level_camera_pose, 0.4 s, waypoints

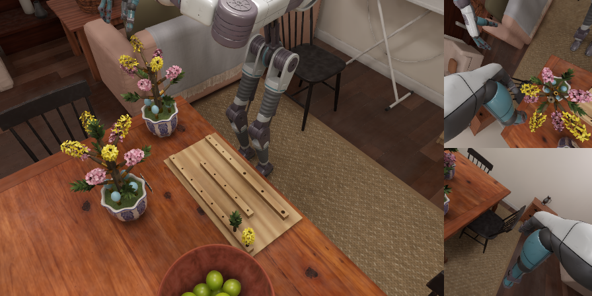R -496 753 1500, 0 100 0, -75 0 -66, 119, tips 21 -14 152, 30 130 154, 6 130 155. L -347 607 1118, -11 81 -57, 34 -51 -79, 35, tips 21 -20 153, 21 -96 155, 9 -54 93. Base. Camera 1866, -1 76 65, 100 1 0
R376688625500600500425500434119t500500500i500500500m500500500 L413652529489581443534449421035t500500500i500500500m500500500 B500500500

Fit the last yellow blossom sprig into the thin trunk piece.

R376688624500600500425500434119 L429658495495584446553456427034
